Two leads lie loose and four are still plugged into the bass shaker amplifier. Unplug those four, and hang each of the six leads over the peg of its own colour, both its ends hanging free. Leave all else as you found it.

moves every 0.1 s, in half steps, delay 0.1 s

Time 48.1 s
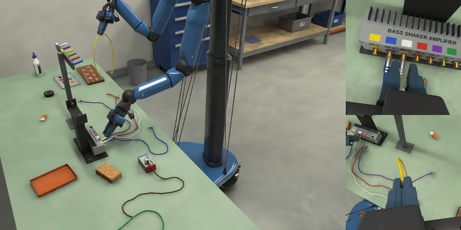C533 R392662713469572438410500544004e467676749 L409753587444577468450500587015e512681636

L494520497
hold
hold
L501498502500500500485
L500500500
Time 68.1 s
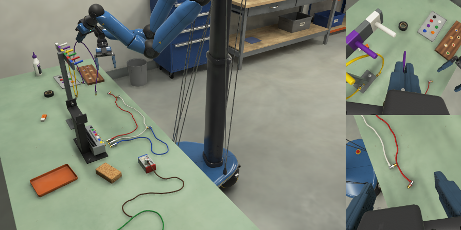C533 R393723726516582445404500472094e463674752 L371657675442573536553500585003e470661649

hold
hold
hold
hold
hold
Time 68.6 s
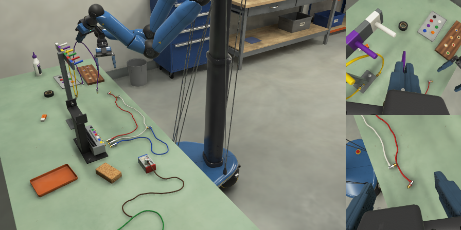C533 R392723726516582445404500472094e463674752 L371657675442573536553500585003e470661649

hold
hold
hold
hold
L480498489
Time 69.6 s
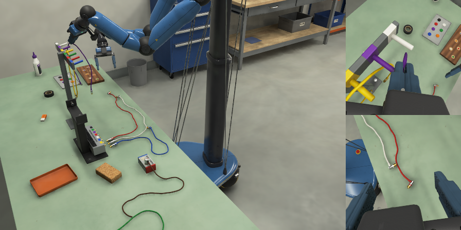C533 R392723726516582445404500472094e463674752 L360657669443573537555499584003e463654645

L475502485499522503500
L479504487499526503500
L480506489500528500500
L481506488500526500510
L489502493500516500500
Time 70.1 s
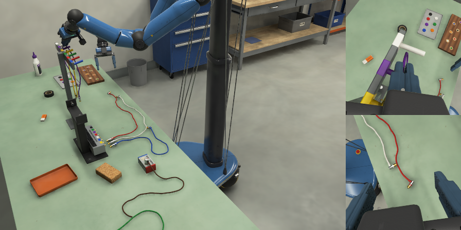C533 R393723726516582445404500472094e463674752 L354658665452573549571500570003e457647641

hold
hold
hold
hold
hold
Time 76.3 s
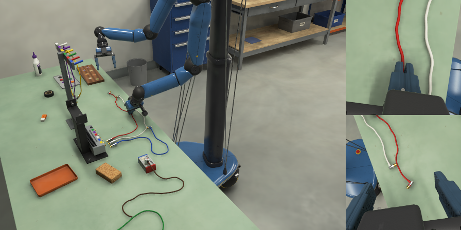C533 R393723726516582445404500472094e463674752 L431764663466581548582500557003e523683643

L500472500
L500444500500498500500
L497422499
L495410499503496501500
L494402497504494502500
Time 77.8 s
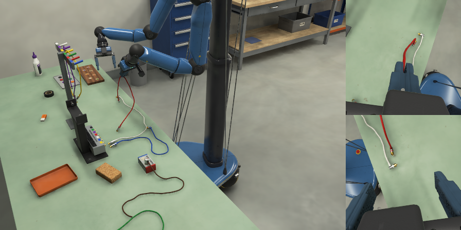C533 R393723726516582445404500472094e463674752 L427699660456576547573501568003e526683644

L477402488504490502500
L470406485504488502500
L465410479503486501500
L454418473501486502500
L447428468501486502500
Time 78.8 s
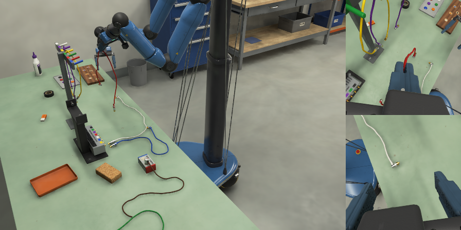C533 R392723726516582445404500472094e463674752 L402658645444573539556499583003e487672634

L443488466498492501500
L465492479
hold
hold
hold
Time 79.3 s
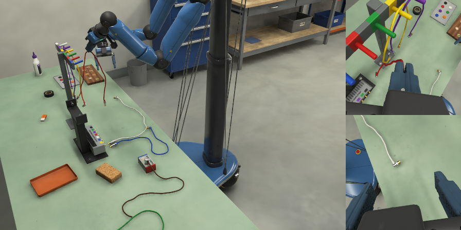C533 R392723726516582445404500472094e463674752 L392656639442573536552500585003e482669632

hold
hold
hold
L480500489
L460500479
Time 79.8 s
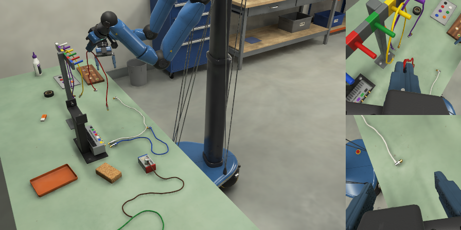C533 R393723726516582445404500472094e463674752 L392656639442573536553500585003e481668632

L453500474
L455500475501500502500
L462500478501506502500
L466502481500514500500
L472504484500520500500
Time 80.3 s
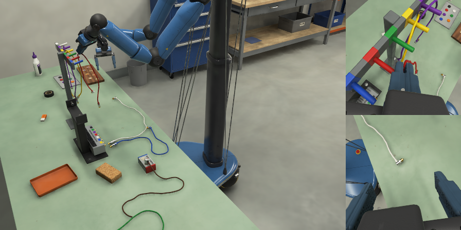C533 R392723726516582445404500472094e463674752 L381657633443573537554500584003e475663629

L479504487500526500500
L480504489500528500500
L482504489500526500511
L490502494499516503500
hold
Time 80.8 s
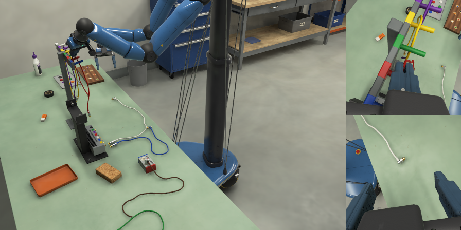C533 R392723726516582445404500472094e463674752 L374658629454573550574500568004e467654622

L502498499500500500500
hold
hold
hold
hold
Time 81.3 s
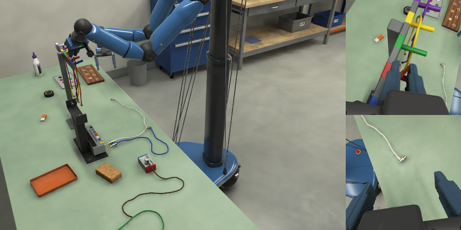C533 R393723726516582445404500472094e463674752 L374658629454573551574500567014e467654622

hold
hold
hold
L511478507
L525458515500500500508
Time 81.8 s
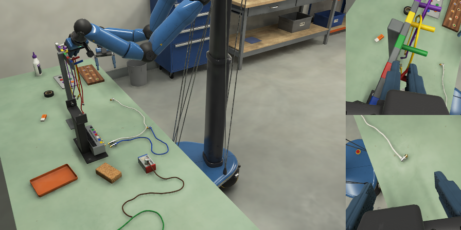C533 R392723726516582445404500472094e463674752 L374658629454573551574500567014e467654622

L552466530
L576490544500500500514
L588504548
L590514547499502498503
L585536539499506498500
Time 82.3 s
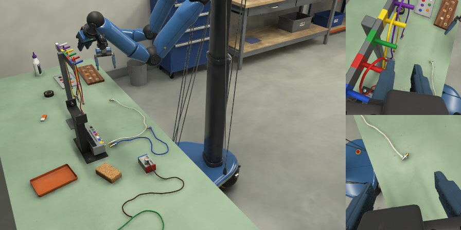C533 R392723726516582445404500472094e463674752 L389653638453573550574501568028e474662627

L575560526499508498500
L565578513498508497500
L556586505498508497500
L552590502498510497500
L554590501496510498500
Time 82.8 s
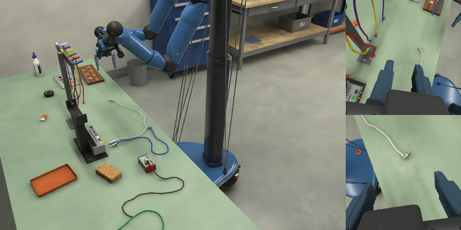C533 R392723726516582445404500472094e463674752 L410672644458575552578500562031e497677634

L552588502496508498500
L553588504496508498503
L553588504496510498500
L552588502496510498500
L551588500496508498500
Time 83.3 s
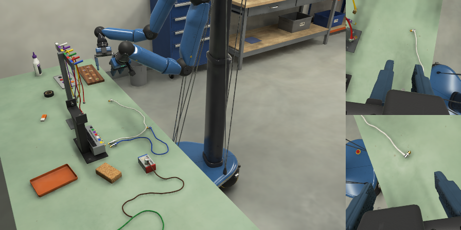C533 R393723726516582445404500472094e463674752 L423694645464577552583501556034e513682638

L554588501496508498500
L554588501496508498500
L552588502496508498500
L552588502496508498500
L552588502496510498500
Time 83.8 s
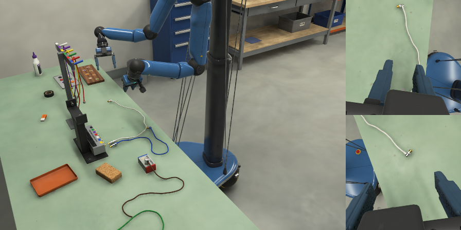C533 R393723726516582445404500472094e463674752 L437718646470579553587500549034e528683644

L551588500496510498500
L551586500496508498503
L552586502497508499500
L549582501497508499500
L532550500
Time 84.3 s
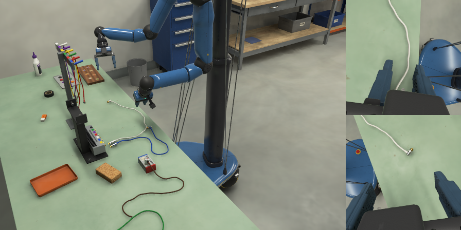C533 R392723726516582445404500472094e463674752 L453745646476581553591500540034e538683648

L512516500497500499500
hold
hold
hold
L500498500
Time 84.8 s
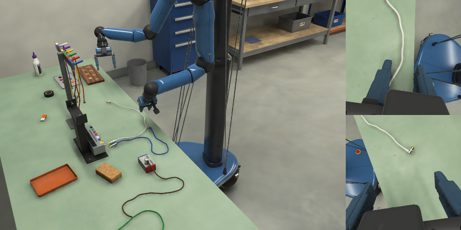C533 R393723726516582445404500472094e463674752 L455750646477582552592500540037e539683649

hold
hold
hold
L491524517500500500489
L483548535500500500481
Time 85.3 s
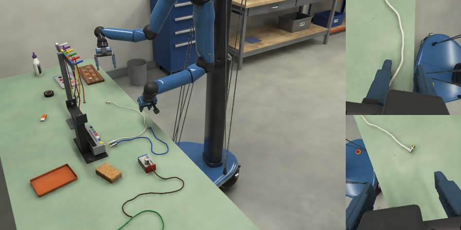C533 R393723726516582445404500472094e463674752 L455749646477582552592500540037e539683649

L482556541
L483550535
L489538525
L494524513
L497514506
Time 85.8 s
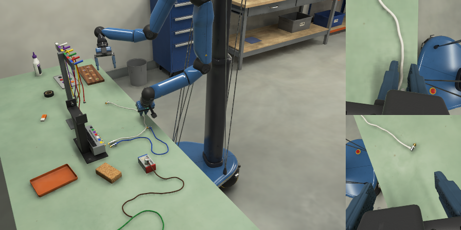C533 R392723726516582445404500472094e463674752 L451763656477582552592500540018e534683646

L499510503
hold
hold
L502500499500500500482
hold
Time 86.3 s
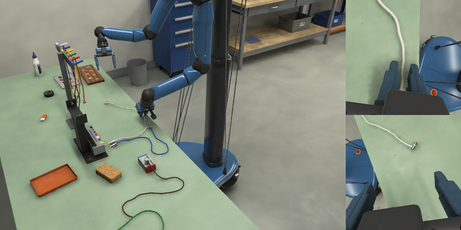C533 R393723726516582445404500472094e463674752 L451765656477582552592500540018e534683645

hold
hold
hold
hold
hold
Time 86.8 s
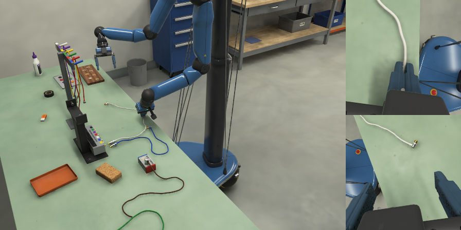C533 R393723726516582445404500472094e463674752 L451765656477582552592500540004e534683645

hold
hold
L500470500
L497438499
L490416494501498502500
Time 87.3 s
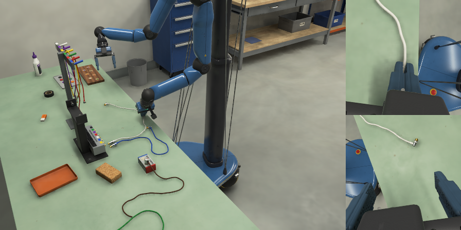C533 R392723726516582445404500472094e463674752 L451762656477582552592500540004e535683646

L483404491504494502500
L478398490505492501500
L474396487505490501500
L471396487505490501500
L474394487505490501500
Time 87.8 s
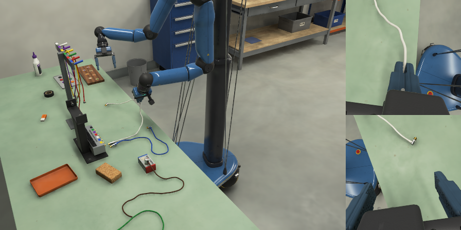C533 R393723726516582445404500472094e463674752 L446734653472580553589500546004e538683647

L474394487504490502500
L474394487505490504500
L472396488506490503500
L472396491505490501500
L467398496504490502500
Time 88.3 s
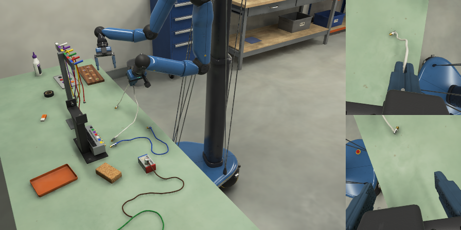C533 R393723726516582445404500472094e463674752 L439705650465577553584500555004e530683644

L460400502504488502500
L452404514504488502500
L448410521504486502500
L440418532504484502500
L434428541504484502500
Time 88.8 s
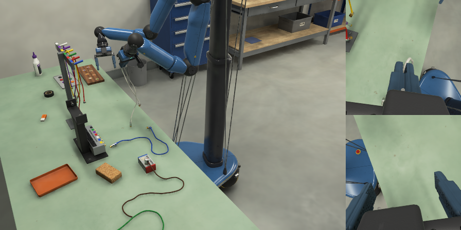C533 R393723726516582445404500472094e463674752 L428681652458575551577500563004e516682640

L429436548501484502500
L429444553501484502500
L427452554501484502500
L427458549501486502500
L427466545501488502500
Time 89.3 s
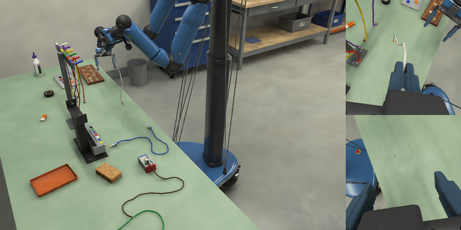C533 R392723726516582445404500472094e463674752 L408665665450574545567500575003e495677642

L429476541501488502500
L429484537501490502500
L430488534501492502500
L430490531500494500500
L433492532498494501500
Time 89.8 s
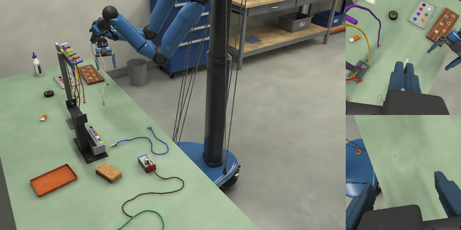C533 R393723726516582445404500472094e463674752 L388658676445573540559500581003e480668648

L432494530499494503500
L432494530501494502500
L432494530500494500500
L438494529498494501500
L462496518
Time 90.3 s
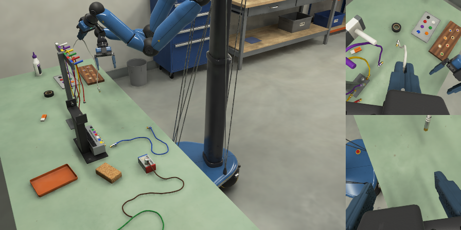C533 R392723726516582445404500472094e463674752 L367656686443573537554500584003e466656655

L489500504501498502500
hold
hold
hold
hold
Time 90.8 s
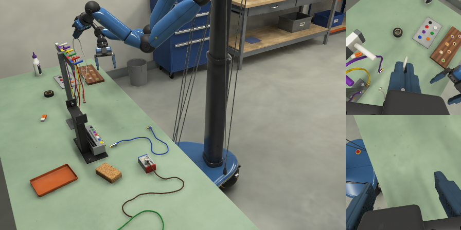C533 R393723726516582445404500472094e463674752 L364656687442573536553500585003e465656655

L499502498
hold
hold
hold
hold
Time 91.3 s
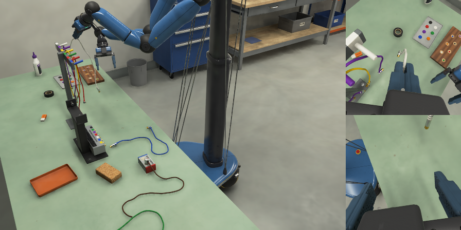C533 R392723726516582445404500472094e463674752 L364656687442573536553500585003e465656655

hold
hold
hold
hold
hold
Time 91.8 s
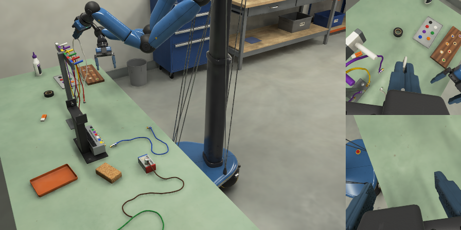C533 R392723726516582445404500472094e463674752 L364656687442573536553500585003e465656655

hold
hold
hold
hold
hold
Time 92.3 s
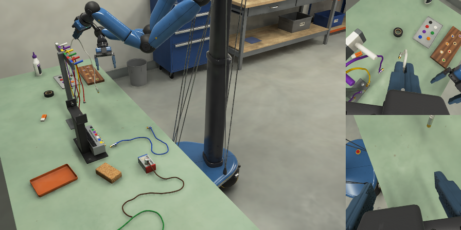C533 R393723726516582445404500472094e463674752 L364656687442573536553500585003e465656655

hold
hold
hold
L482498489
L462498478
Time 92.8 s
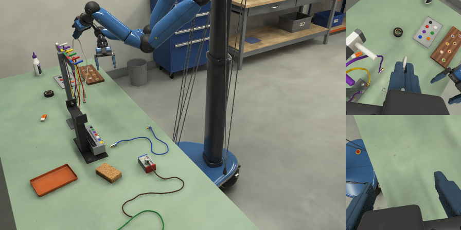C533 R392723726516582445404500472094e463674752 L364656687442573536553500585003e465656655

L453500474
L454502473
L461500476500506500500
L467500480500514500500
L473502486500522500500
